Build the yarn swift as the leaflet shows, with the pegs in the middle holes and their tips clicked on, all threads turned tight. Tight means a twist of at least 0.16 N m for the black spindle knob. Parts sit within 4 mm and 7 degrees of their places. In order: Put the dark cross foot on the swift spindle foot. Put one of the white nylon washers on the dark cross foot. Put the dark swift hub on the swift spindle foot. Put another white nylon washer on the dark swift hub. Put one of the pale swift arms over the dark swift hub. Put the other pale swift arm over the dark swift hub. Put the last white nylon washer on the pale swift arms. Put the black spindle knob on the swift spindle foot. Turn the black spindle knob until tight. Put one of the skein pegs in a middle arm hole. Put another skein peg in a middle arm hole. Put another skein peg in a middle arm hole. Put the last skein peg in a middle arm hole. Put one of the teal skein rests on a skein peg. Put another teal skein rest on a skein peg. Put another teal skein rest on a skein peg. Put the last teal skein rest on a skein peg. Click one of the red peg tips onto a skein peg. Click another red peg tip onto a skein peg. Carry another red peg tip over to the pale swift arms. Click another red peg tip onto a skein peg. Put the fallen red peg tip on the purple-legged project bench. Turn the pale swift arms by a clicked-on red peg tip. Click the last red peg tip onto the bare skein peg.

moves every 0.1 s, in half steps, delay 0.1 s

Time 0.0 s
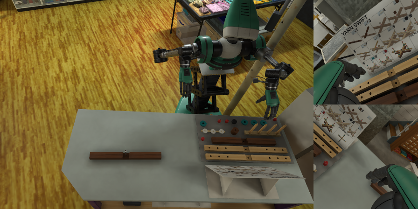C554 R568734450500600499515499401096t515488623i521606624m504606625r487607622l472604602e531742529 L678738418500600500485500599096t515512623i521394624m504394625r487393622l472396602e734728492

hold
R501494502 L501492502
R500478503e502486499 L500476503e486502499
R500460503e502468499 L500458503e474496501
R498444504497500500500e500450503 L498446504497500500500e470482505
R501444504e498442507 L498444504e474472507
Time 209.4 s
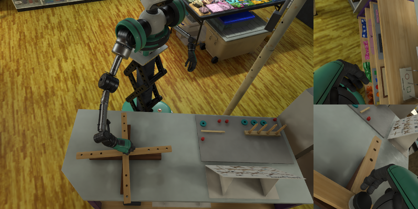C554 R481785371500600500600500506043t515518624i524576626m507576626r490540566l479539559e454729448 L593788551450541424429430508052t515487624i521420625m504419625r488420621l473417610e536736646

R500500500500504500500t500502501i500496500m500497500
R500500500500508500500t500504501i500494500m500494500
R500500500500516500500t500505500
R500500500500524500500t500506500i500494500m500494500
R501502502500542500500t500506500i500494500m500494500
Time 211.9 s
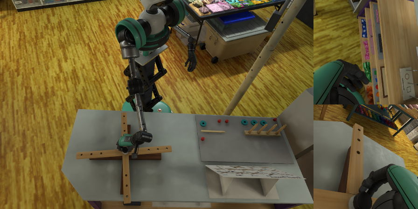C554 R482786371500600499404500528027t516526624i524567625m506569625r490543556l478542551e493736449 L593788551450541424429430508052t515487624i521420625m504419625r488420621l473417610e536735646

hold
R501498502500500500500
hold
hold
hold
R500498500502488499500t500516496i498490498m500491497
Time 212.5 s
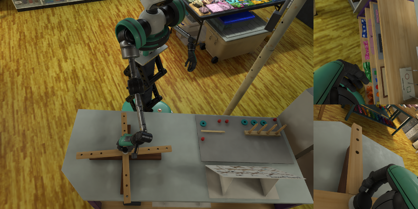C554 R482786371499600499404499529027t516526624i524567625m506569626r490543556l478542551e493735449 L593788551450541424429430508052t515487624i521420625m504419625r488420621l473417610e536735646

R500498500502476499500t500507499i499496499m500496499
R500498500500454497500t499500500i500501500m500501500
R501500502500434497500t499499500
R500500503502408499500t499498500i500501500m500502500
R498502501500392500500t499498500i500501500m500502500
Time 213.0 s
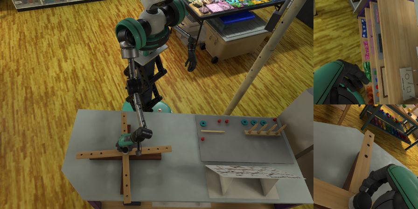C554 R482785371500600500400500494031t516524624i525570626m506570626r490543556l478542551e487747458 L593788552450541424429430508052t515487624i521420625m504419625r488420621l473417610e536735646

R498502501500382500500t500495500i500504500m500504500
R498502501500382500500t500494500i500507500m500505500r500499502l500499501
R497500500499382498500i499506499r500498506l500498505e399520554
R499500498500382497500i499502499r500498504l500499504
R496498498500382497500t499499500r500498507l501499506
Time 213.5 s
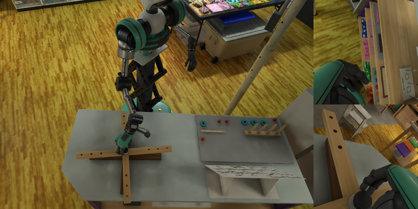C554 R481786371500600500454500411043t516518624i524577625m506576626r490541559l478540553e464755474 L593788552450541424429430508052t515487624i521420625m504419625r488420621l473417610e536735646

R496498498500382497500i500499500m500500499
R496498498499382496500r500500504l501499504
R497498497499382496500r500500502l500500502
R496496495500382497500
R496496495500382497500r500500501l500500501
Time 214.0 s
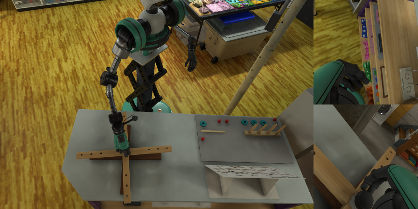C554 R481786372499600501545501411044t515517624i524576625m506576625r490540565l479539559e447748472 L593788552450541424429430508052t515487624i521420625m504419625r488420621l473417610e536735646

R499496496500384497500
R499496496500386497500
R497494497500404497500
R496492498502426496500
R497494500500460497500
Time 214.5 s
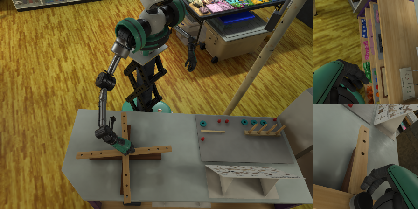C554 R481786371500600500600500494044t515517624i524576625m506576625r490540566l479539560e452730450 L593788551450541424429430508052t515487624i521420625m504419625r488420621l473417610e536735646

R497496500500484500500
R498500501
hold
R500500500500502500500t500503500i500498500m500498500
R500500500500506500500t500505500i500495500m500496500
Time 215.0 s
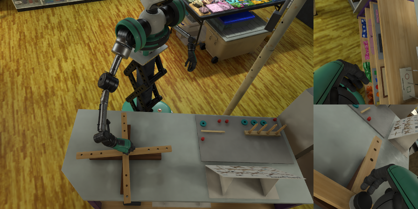C554 R481785371500600500600500507044t515517624i524576625m506576625r490540566l479539560e453729448 L593788552450541424429430508052t515487624i521420625m504419625r488420621l473417610e536735646

R500500500500510500500
R500500500500516500500t500505500i500496500m500496500
R500500500500524500500t500504500i500496500m500496500
R500500500500544500500t500504500i500496500m500496500
R500502500500562500500t500504500i500498500m500501500e469544556
